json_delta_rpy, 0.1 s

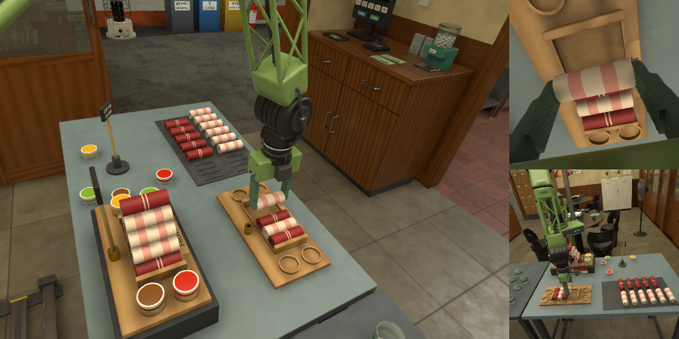R 791 -160 70, 0 0 -100, 88 -48 0, 77. Base. Camera 255 -402 595, 70 38 -60, 53 -84 9

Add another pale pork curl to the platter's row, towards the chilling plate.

{"arm": {"position": {"x": -0.1, "y": -0.1, "z": -6.0}, "grip": 0.72}}
